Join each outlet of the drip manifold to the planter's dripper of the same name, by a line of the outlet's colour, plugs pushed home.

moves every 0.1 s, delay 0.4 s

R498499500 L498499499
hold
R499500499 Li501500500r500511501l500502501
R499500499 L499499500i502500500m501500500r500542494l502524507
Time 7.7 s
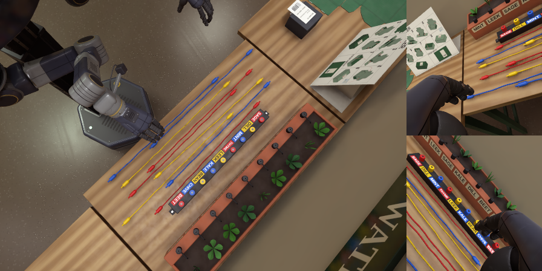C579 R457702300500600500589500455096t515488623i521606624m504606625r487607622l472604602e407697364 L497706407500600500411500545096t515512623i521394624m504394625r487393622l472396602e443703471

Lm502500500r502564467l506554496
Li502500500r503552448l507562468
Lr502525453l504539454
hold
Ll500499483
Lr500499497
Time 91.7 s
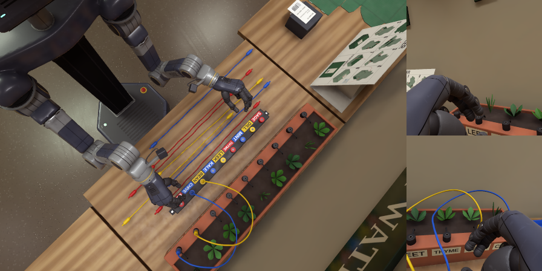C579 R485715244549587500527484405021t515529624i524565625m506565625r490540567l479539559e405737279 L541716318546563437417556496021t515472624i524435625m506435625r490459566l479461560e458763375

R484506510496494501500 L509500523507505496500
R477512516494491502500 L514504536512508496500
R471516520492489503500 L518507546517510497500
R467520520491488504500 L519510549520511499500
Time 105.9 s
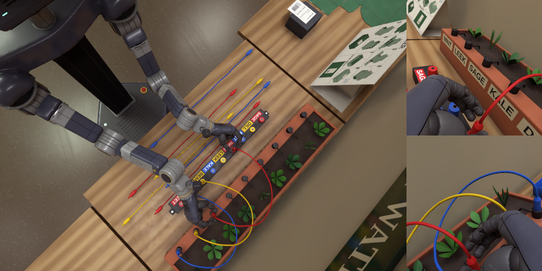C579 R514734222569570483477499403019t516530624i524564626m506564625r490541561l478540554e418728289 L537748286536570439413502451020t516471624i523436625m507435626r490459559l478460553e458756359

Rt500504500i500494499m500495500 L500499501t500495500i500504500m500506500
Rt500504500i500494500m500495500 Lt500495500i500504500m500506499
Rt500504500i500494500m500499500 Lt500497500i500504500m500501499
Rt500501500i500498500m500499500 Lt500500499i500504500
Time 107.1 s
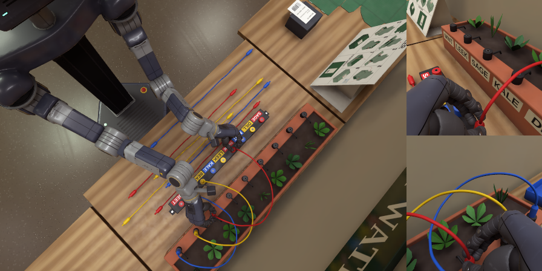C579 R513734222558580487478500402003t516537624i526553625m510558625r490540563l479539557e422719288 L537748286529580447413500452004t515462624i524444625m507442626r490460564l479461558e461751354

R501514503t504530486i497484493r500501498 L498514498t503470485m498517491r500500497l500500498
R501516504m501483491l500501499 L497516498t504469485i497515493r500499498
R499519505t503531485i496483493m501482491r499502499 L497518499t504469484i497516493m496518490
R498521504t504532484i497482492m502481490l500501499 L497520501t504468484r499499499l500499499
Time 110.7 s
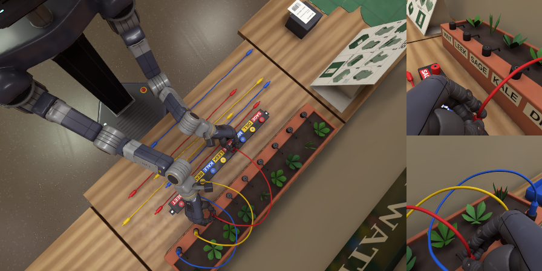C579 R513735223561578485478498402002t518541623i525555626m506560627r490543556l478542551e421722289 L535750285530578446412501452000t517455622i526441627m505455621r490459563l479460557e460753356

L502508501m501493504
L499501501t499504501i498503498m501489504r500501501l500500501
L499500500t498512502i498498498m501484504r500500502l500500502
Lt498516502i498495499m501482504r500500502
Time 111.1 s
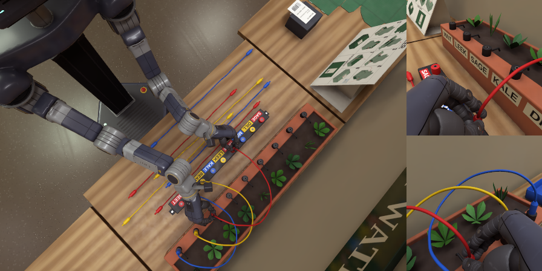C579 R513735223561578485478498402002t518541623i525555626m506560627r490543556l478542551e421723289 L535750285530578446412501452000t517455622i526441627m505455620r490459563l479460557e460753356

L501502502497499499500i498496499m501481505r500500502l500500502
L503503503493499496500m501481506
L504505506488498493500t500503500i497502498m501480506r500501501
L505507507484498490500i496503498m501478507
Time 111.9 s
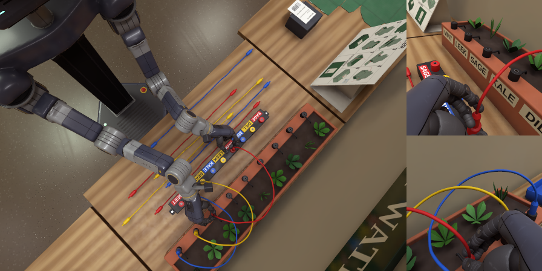C579 R513735223561578485478498402002t518540623i525555626m506560627r490543556l478542551e421723289 L534749285537566434413501451017t515471624i525431626m506447620r490460566l478461559e456758362

L500506501480499488500i502499501m500512498
L500506500482499489500m500514497
L500505499486499491500m500509498
L500504499491500495500
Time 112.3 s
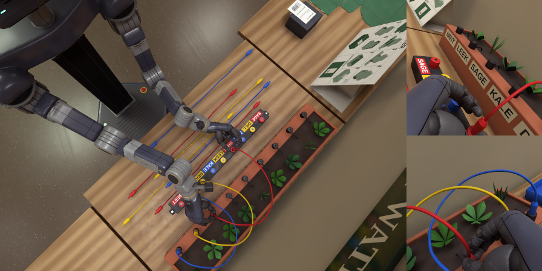C579 R513735223561578484478498402002t518540623i525555626m506560627r490543556l478542551e421723289 L536751288548534419414500449028t515471624i522437624m507420628r490460566l478461559e449765374

L500502498495500498500
hold
hold
hold
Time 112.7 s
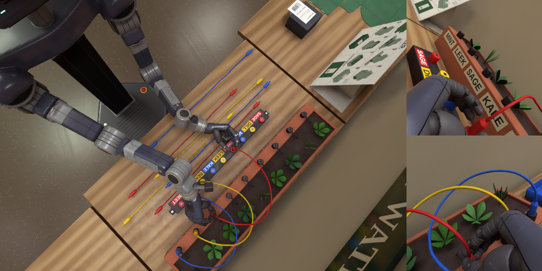C579 R513735223561578484478498402002t518540623i525554626m506560627r490543556l478542551e421723289 L536751288551510415414500449022t515472624i524436625m507435625r490460566l478461559e445767379

hold
hold
L502503498
L503504498
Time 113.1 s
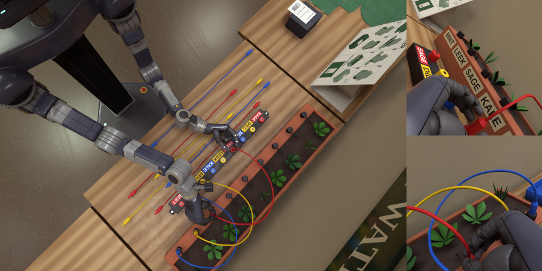C579 R513735223561578484478498402002t518540623i525555626m506560627r490543556l478542551e421723289 L535751288552508415414500448021t515472624i524436625m507435625r490460566l478461559e445767379

L502503498
hold
hold
hold
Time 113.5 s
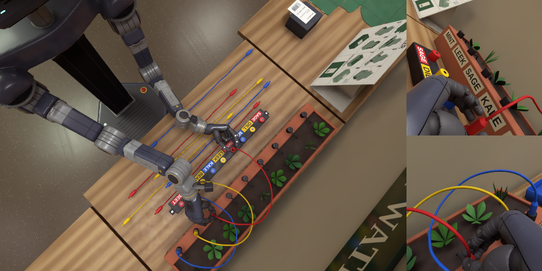C579 R513735223561578484478498402002t518540623i525554626m506560627r490543556l478542551e421723289 L536752287552509415414500448021t515472624i524436625m507435625r490460566l478461559e446767379

hold
hold
L501502499t500499500i500501500m500502500
L501503499501500500500i500500501m500501500l501500500
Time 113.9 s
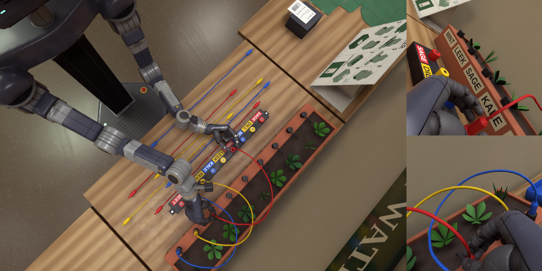C579 R513735223561578484478498402002t518540623i525554626m506560627r490543556l478542551e421723289 L536752287552509415414500448021t515472624i524436625m507435625r490460566l478461559e446767378

L502500499505500503500t501492498i499503499m500504498r500499499l501500499
L503496498509500506500t500499500i500500501m500499500r500500501l501500500
L503493497516501509500t500501500r500500501
L503492496522501513500i501498500m500498501r500500501
L503491495524501515500
L503492494525502515500
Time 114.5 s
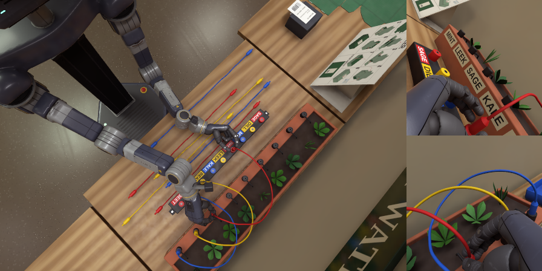C579 R513735223561578484478498402002t518540623i525555626m506560627r490543556l478542551e421723289 L536752288551514415415500448015t516468623i523437625m507438624r490460565l479461559e446767377

L503494495526502515500
L502497496525502515500
L502498496519501511500
L502499497512500507500t500497500i500503500m500504500
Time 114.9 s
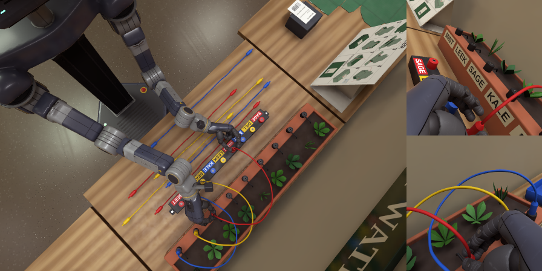C579 R513735223561578484478498402002t518540623i525554626m506560627r490543556l478542551e421723289 L537749287544549425414500449020t515471624i524436625m507436625r490460566l479461560e453761365

L501501499506500504500t500496500m500505500
Li500503500m500505500
Lt500497500i500504500m500505500
Lt500497500m500505500
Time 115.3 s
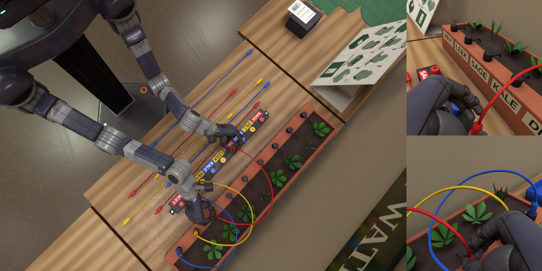C579 R513735223561578484478498402002t518540623i525554626m506560627r490543556l478542551e421723289 L537748286531577445413500451020t515471624i524435625m507436625r490460566l479461560e460751354

Li500504501m499500500
L501501498t500497500i500504500
Lt500497500i499505500m500499499
Lt500499501i499506500
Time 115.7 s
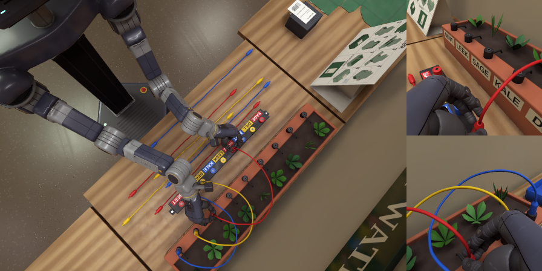C579 R513735223561578484478498402002t518540623i525554626m506560627r490543556l478542551e421723289 L537748286529580447413500451011t515466624i524440625m507441626r490460566l479461560e460751353

Lt500502500
Li500506499
Li500507498
Lt501492498i499505498m500502499r500500499
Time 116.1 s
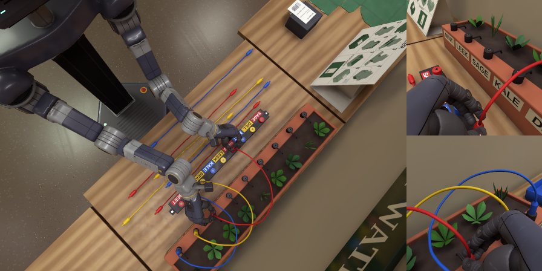C579 R513735223561578484478498402002t518540623i525554626m506560627r490543556l478542551e421723289 L537748286529580447413500451006t515464624i524445625m506441625r490460566l479461560e460751353

Lt502479493i497509496m499508496r500500497l500500498
hold
L501504499t501487496i498506498m500504499r500500497l500500497
L501507499t501487496r500500497
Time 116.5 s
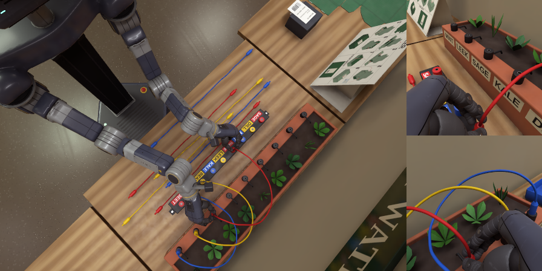C579 R513735223561578484478498402002t518540623i525554626m506560627r490543556l478542551e421723289 L537748286529580447413500451006t515466624i525449626m506441625r490460566l479461560e460751353

L501510498t501486495i498507497m500505498r500500497l500500498
L501513497t501484494i498508496m499506497r500499498l500499498
L499517496t502483494i498509496m499507497
L498519496t502482494
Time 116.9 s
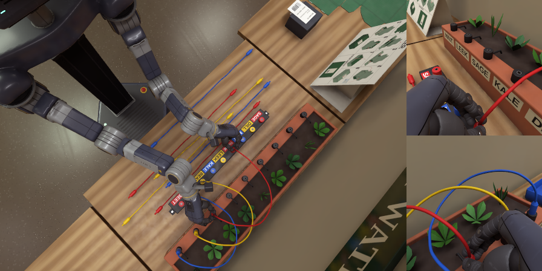C579 R513735223561578485478498402002t518540623i525555626m506560627r490543556l478542551e421723289 L537748286530579447413500451002t515463624i524449625m506442624r490460563l479460557e460751354

L497521498t501482493i497510496m500509496
L497523499t501482493i496511496m500510496
L499524500t500481492i495512495m500511495
L502525500
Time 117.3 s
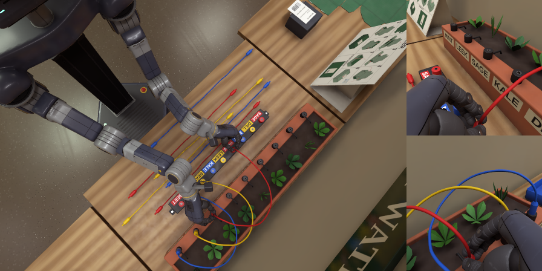C579 R513735223561578484478498402002t518541623i525555626m506560627r490543556l478542551e421723289 L537749286531578446413501451001t516461623i525448625m506441625r491459561l479460555e460752354

L504525499t500480491i494515494m499513494r499499499
L505524498
L504524497t500478490i495516493m499514494l500500499
L504525496
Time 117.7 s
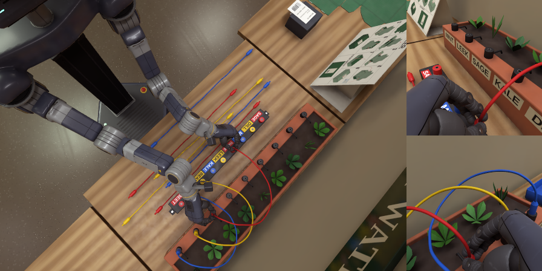C579 R513735223561578484478498402002t518541623i525555626m506560627r490543556l478542551e421723289 L536749286532577445413501451002t518459623i526446626m507440625r491459561l479459555e459753355

L502525496t501476489i495517493m499515493r500500499
L501524497t501475488
hold
Lt500474487i492516493m498517492
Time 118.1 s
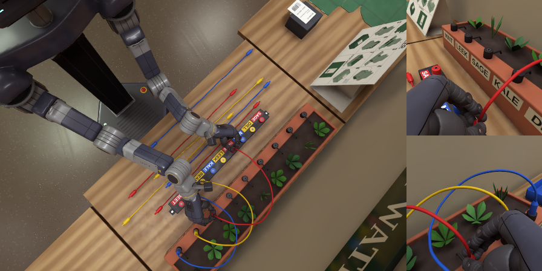C579 R513735223561577484478498402002t518541623i525555626m507560627r490543556l478542551e421723289 L536749286532577445413501451001t518459623i526447626m507440625r490458560l478459554e459752355

Lt500473487l500500499
Lt501472486i492517492m498518491r500499499
L502524498
R500523500t504539476i493476488m498474485r500501499 L502522498t502472485i494519491m499519491
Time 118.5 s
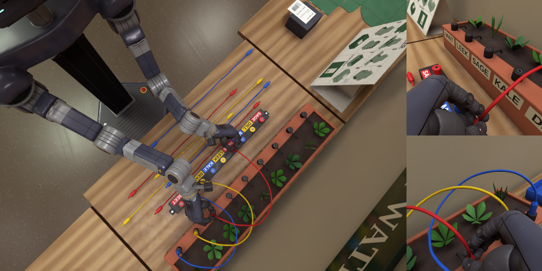C579 R513735223561578484478498402002t518541623i525555626m507560627r490543556l478542551e421723289 L536749286532577445413501451000t519458622i527447626m507439626r490459559l478459554e459753355

R499513500t502529485i495483492m498480489r500500501l501499501 L501514500t502481491i498513494m500514493r500501501l501500501
R498500499t499507496i498498497m499494495r500497504l501498505 L500503501t500499499i501498499m500504497r500500503
R494488500t497491501i499509500m499504498r500498506l501498507 L499493504t499512502i501490499m501497499r500502506l501501506
R488475503t497489501i500510500m497506499 L497480509501500501500t498514502i500488500m500496500r500500504
R476458506499499499500t498488501i500511500m499507500r500500503l500499504 L494461519499502498500t499514502i500490500r500500503l500501504e508495500
